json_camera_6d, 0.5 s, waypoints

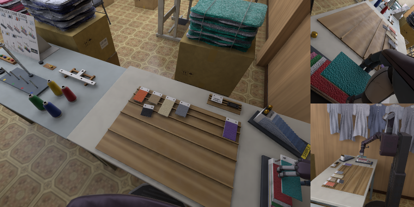R 483 266 499, 0 60 80, -90 -35 26, 54, tips 13 7 105, 20 73 105, 5 73 105, -9 36 47, -18 35 43. Base. Head 15 54. Camera 1436, 0 -58 -81
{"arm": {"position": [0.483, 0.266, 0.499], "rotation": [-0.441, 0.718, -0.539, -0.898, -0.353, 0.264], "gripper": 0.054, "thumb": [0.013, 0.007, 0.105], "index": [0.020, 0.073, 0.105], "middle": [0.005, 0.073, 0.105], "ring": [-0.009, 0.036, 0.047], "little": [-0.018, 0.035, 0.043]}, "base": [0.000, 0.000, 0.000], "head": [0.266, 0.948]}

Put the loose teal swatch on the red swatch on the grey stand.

{"arm": {"position": [0.484, 0.288, 0.530], "rotation": [-0.441, 0.717, -0.540, -0.898, -0.353, 0.264], "gripper": 0.039, "thumb": [0.014, 0.023, 0.103], "index": [0.019, 0.064, 0.105], "middle": [0.004, 0.066, 0.105], "ring": [-0.009, 0.035, 0.047], "little": [-0.018, 0.035, 0.043]}, "base": [0.000, 0.000, 0.000], "head": [0.266, 0.948]}
